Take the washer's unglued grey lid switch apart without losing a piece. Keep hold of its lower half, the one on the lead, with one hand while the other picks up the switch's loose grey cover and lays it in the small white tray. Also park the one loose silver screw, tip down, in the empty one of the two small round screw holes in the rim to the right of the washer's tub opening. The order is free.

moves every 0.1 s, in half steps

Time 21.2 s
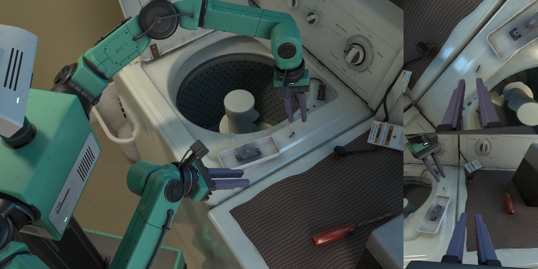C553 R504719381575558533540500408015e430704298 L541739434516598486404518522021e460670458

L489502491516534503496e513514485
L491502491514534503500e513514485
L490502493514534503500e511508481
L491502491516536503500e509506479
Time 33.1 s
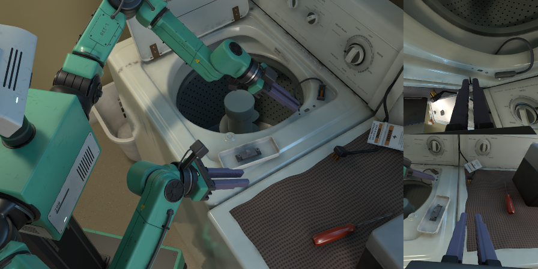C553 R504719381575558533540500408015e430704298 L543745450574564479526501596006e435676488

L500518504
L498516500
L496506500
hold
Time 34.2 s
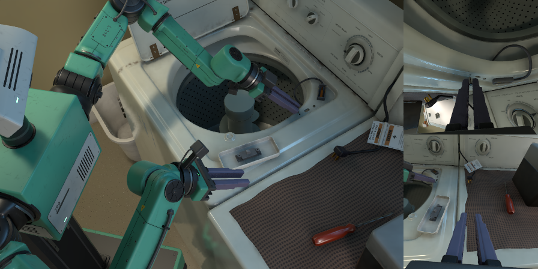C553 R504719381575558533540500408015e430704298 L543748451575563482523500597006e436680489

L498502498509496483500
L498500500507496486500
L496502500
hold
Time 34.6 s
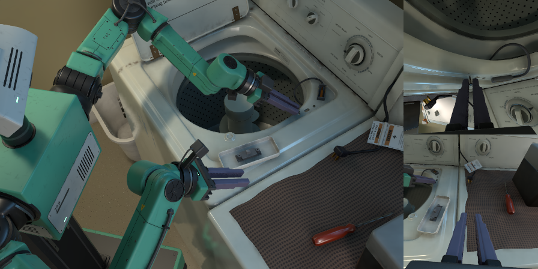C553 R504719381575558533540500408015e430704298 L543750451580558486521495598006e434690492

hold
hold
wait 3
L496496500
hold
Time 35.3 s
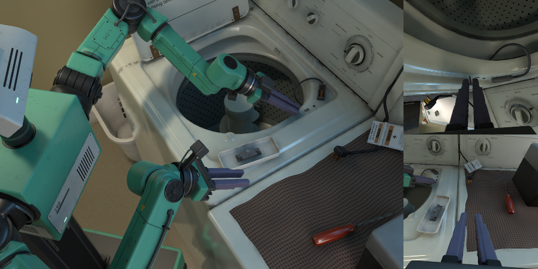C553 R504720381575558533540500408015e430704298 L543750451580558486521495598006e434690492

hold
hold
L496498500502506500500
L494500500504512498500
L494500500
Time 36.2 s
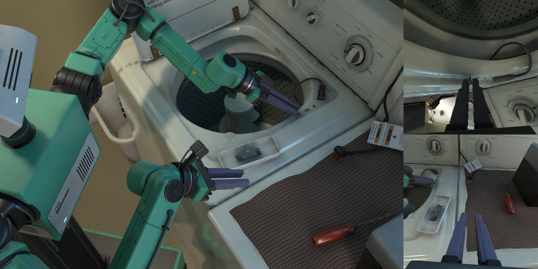C553 R504719381575558533540500408015e430704298 L542750451579558483526493596006e433689492

L498502502508502529500
L500502496508502535500
L500500494508500535500
L502496494507498522500
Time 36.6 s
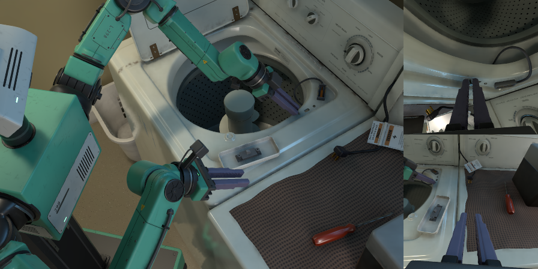C553 R504720381575558533540500408015e430704298 L543751451563576486529494595007e445663474

hold
hold
hold
hold
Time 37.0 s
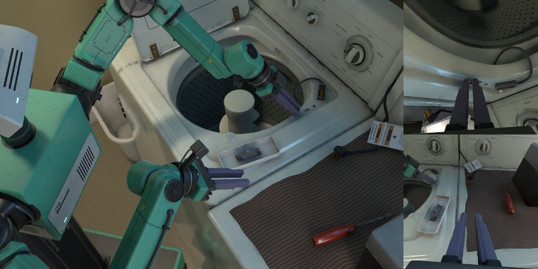C553 R504719381575558533540500408015e430704298 L543751451561579487529493596006e447659468

hold
L498496498e497508512
Le495516524
Le492522530
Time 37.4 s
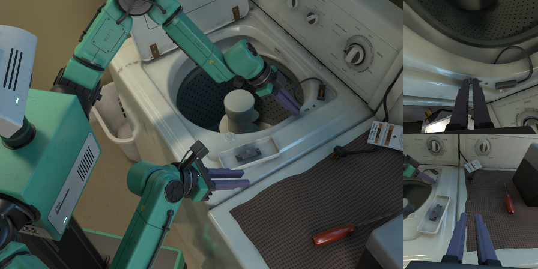C553 R504719381575558533540500408015e430704298 L543750450561578487529493596006e446661470

Le492530536
Le489540541
Le487550545
L498498500502502504500e496540528
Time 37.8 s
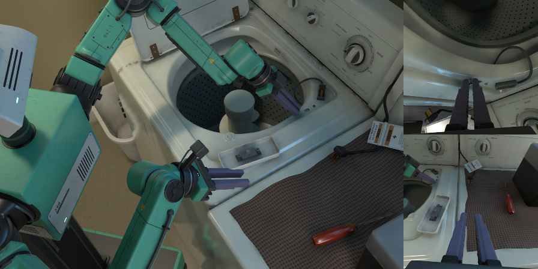C553 R504720381575558533540500408015e430704298 L543750450561578487529493596006e443669479

L502498502505504518500e518514493
L502500498506504526500
L500502494
L498502496502502504508
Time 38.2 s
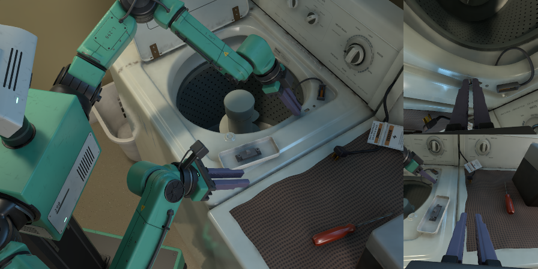C553 R504720381575558533540500408015e430704298 L544751450549586488532494595006e447671477

hold
hold
hold
L496492500
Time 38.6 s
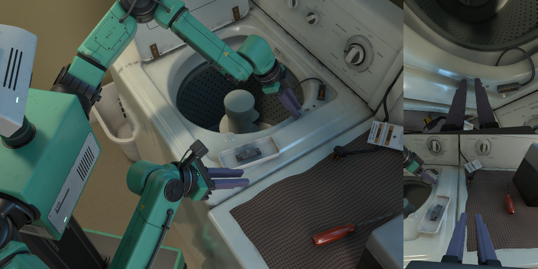C553 R504719381575558533540500408015e430704298 L544751450549586488532494594014e447671477

L488480501
L480466503500500500516
L472450504
L463440508
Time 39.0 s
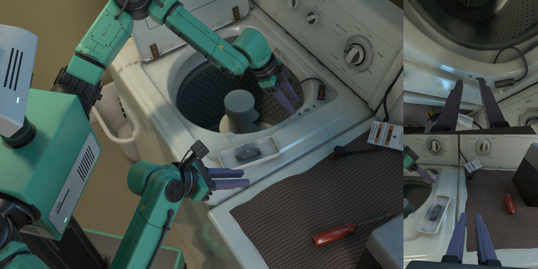C553 R504720381575558533540500408015e430704298 L540745451549586488532495594030e443670480

L459426508
L459426508
L468442506e467490512
L478464503e482490503
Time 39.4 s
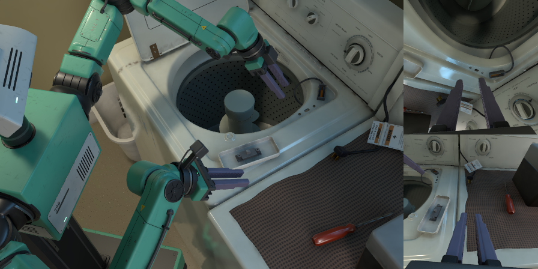C553 R504719381575558533540500408015e430704298 L533730453550586488533495594030e433668485

L488484501
L496494500
hold
hold
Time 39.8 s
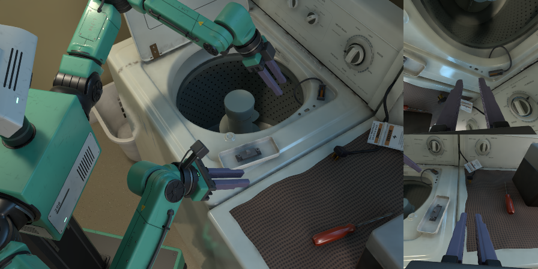C553 R504720381575558533540500408015e430704298 L532729453549586488532495594030e432668485

hold
hold
hold
hold
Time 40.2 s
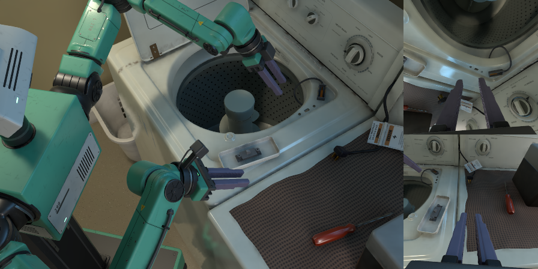C553 R504719381575558533540500408015e430704298 L532729453549586488532495594030e432668485

hold
hold
hold
hold
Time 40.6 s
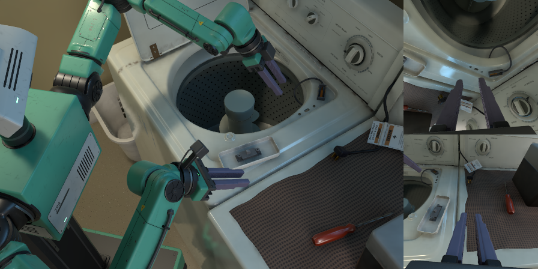C553 R504720381575558533540500408015e430704298 L532729453549586488532495594030e432668485

done
